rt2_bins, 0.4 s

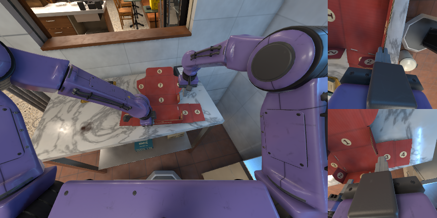R 568 -125 130, 1 1 -100, 6 -100 0, 0. L 415 69 66, 19 -14 -97, -98 -6 -18, 2. Base. Head 0 55. Camera 122 -1 611, 57 0 -82, 0 -100 0

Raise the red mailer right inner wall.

0 113 67 112 127 129 128 254 128 134 132 105 127 127 255 128 128 128 128 128
